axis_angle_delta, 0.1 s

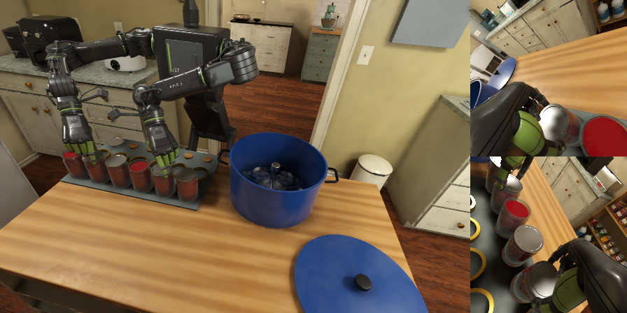R 543 -132 113, -1 0 -100, 68 73 0, 42, tips 15 7 125, 15 84 125, 6 44 71, -10 40 63, -22 39 57. L 522 115 114, 0 2 -100, -68 -73 -1, 42, tips 15 -8 125, 15 -85 125, 6 -44 71, -10 -40 64, -22 -40 57. Base. Camera 995 482 596, -77 -21 -60, -30 95 5

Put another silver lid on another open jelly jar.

right position: -0.1 0.0 -0.3; rotation: 0.32 -0.90 -0.31 0.1; gripper: 4.0; thumb: 0.0 0.2 0.0; index: 0.0 -0.1 0.0; middle: 0.0 0.0 0.0; ring: 0.0 0.0 0.0; little: 0.0 0.0 0.0
left position: 0.0 0.1 -0.2; rotation: 0.27 -0.83 0.48 0.1; gripper: 3.9; thumb: 0.0 -0.2 0.0; index: 0.0 0.2 0.0; middle: 0.0 0.0 0.0; ring: 0.0 0.0 0.0; little: 0.0 0.0 0.0
base: 0.0 0.0 0.0
